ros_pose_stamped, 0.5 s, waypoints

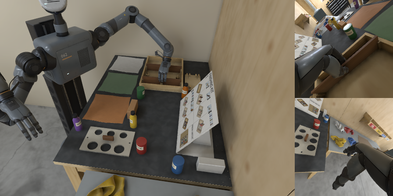R 336 -402 1066, 0 0 -100, 100 0 0, 96, tips 17 -13 122, 29 106 123, 6 107 125, -18 107 121. L 411 461 876, -2 0 -100, -39 92 1, 2, tips 17 -36 123, 24 -55 124, 6 -53 124, -13 -51 120. Base. Camera 1054 -528 1679, -47 61 -64, 78 62 1
right_pose: {position: {x: 0.3365, y: -0.4016, z: 1.0664}, orientation: {x: 0.706, y: 0.708, z: 0.001, w: 0.001}}
right_gripper: {position: 0.0960}
right_thumb: {thumb_x: 0.0168, thumb_y: -0.0127, thumb_z: 0.1219}
right_index: {index_x: 0.0291, index_y: 0.1060, index_z: 0.1235}
right_middle: {middle_x: 0.0056, middle_y: 0.1070, middle_z: 0.1246}
right_ring: {ring_x: -0.0180, ring_y: 0.1068, ring_z: 0.1211}
left_pose: {position: {x: 0.4112, y: 0.4614, z: 0.8762}, orientation: {x: 0.199, y: -0.980, z: -0.003, w: 0.008}}
left_gripper: {position: 0.0019}
left_thumb: {thumb_x: 0.0173, thumb_y: -0.0356, thumb_z: 0.1233}
left_index: {index_x: 0.0242, index_y: -0.0550, index_z: 0.1242}
left_middle: {middle_x: 0.0056, middle_y: -0.0531, middle_z: 0.1243}
left_ring: {ring_x: -0.0130, ring_y: -0.0512, ring_z: 0.1202}
base: {forward: 0.0000, left: 0.0000, turn_left: 0.000}

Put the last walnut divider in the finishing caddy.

right_pose: {position: {x: 0.3369, y: -0.4013, z: 1.0666}, orientation: {x: 0.706, y: 0.708, z: 0.000, w: 0.001}}
left_pose: {position: {x: 0.4111, y: 0.4614, z: 0.8762}, orientation: {x: 0.199, y: -0.980, z: -0.002, w: 0.008}}
left_gripper: {position: 0.0064}
left_thumb: {thumb_x: 0.0172, thumb_y: -0.0331, thumb_z: 0.1238}
left_index: {index_x: 0.0243, index_y: -0.0580, index_z: 0.1245}
left_middle: {middle_x: 0.0056, middle_y: -0.0560, middle_z: 0.1246}
left_ring: {ring_x: -0.0130, ring_y: -0.0529, ring_z: 0.1203}
base: {forward: -0.0001, left: 0.0000, turn_left: 0.000}
